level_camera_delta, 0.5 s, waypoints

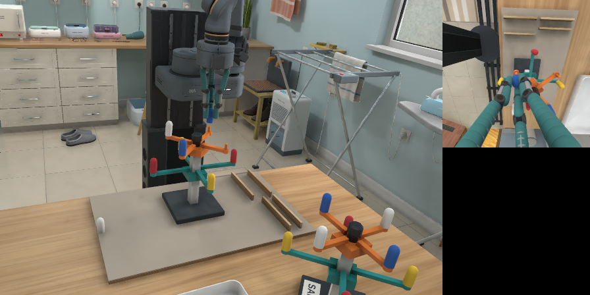R 2 366 1003, 0 100 1, 93 0 -36, 17. Base. Camera 1467, 4 43 90, 100 -9 0

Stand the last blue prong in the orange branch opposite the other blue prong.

R500520501498500500492 B500500500
